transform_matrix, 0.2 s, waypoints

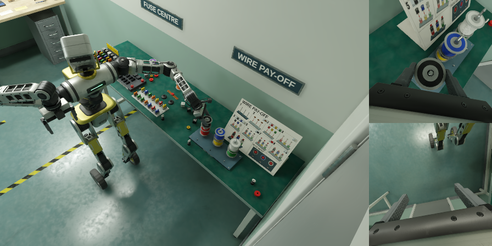R 297 -273 437, 0 0 -100, 0 100 0, 110. L 600 438 162, 49 29 -82, 50 -86 0, 67. Base. Camera 1166 -408 1315, -43 48 -77, 71 71 4
right matrix: -1.000 0.002 0.001 0.297 0.002 1.000 0.000 -0.273 -0.001 0.000 -1.000 0.437; gripper: 0.110
left matrix: 0.710 0.503 0.493 0.600 0.413 -0.864 0.287 0.438 0.570 0.000 -0.822 0.162; gripper: 0.067
base: 0.000 0.000 0.000

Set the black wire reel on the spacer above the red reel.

right matrix: -1.000 0.002 0.001 0.296 0.002 1.000 0.000 -0.274 -0.001 0.000 -1.000 0.437
left matrix: 0.707 0.503 0.498 0.600 0.409 -0.864 0.292 0.438 0.577 -0.003 -0.817 0.145; gripper: 0.080
